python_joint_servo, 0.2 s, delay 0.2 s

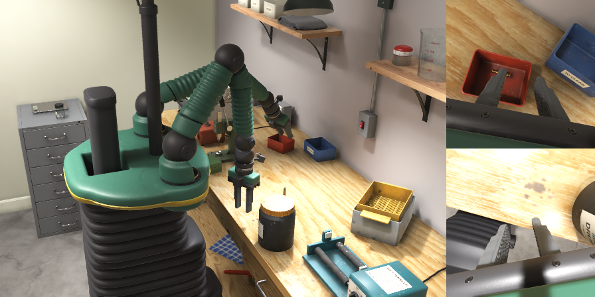R joints -13 30 3 143 -13 7 -2, 313 -129 972, 0 -1 -100, 50 -87 1, 37. L joints 3 66 -16 66 18 15 1, 743 369 991, 53 22 -82, 38 -92 0, 45. Torso joints 786. Base. Camera -339 -1613 1964, 33 85 -42, 93 -36 0
right.servo_j([-0.222, 0.526, 0.044, 2.495, -0.221, 0.122, -0.042])
right.gripper.move(0.037)
left.servo_j([0.058, 1.155, -0.272, 1.155, 0.321, 0.257, 0.014])
left.gripper.move(0.045)
torso.move(0.786)
base.move(0.000, 0.000, 0.000)

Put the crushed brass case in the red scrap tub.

right.servo_j([-0.225, 0.525, 0.043, 2.496, -0.221, 0.121, -0.041])
left.servo_j([-0.138, 1.040, -0.296, 1.413, 0.316, 0.135, 0.079])
left.gripper.move(0.038)
